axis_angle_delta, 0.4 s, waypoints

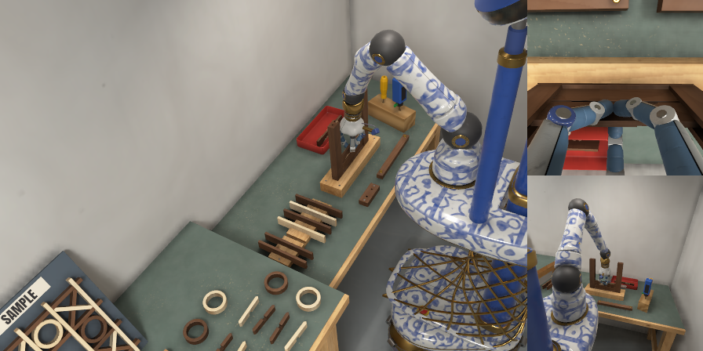R 457 -58 108, 7 -1 -100, 50 86 3, 7, tips 0 -11 145, 8 2 143, -14 8 146. Base. Camera -239 1207 1395, 49 -53 -69, -82 -55 -15

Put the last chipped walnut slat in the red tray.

position: -0.1 -0.1 15.9; rotation: 0.00 -0.84 0.55 0.1; gripper: 0.0; thumb: 0.0 0.5 -0.2; index: -0.5 0.0 -0.2; middle: 1.0 -0.6 -0.5
base: 0.0 0.0 0.0
